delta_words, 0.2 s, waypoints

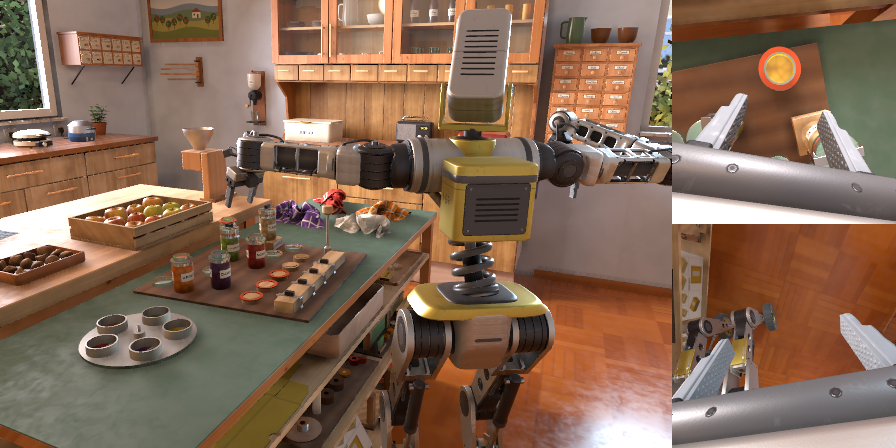R 639 327 1465, 0 100 0, 99 0 11, 110. L -305 385 1590, -28 92 26, 69 1 72, 73. Base. Camera 555, 0 28 96, 100 -1 0

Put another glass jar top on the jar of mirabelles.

R right 0 L right 42 up 12 near 26 ccw 5 B500500500
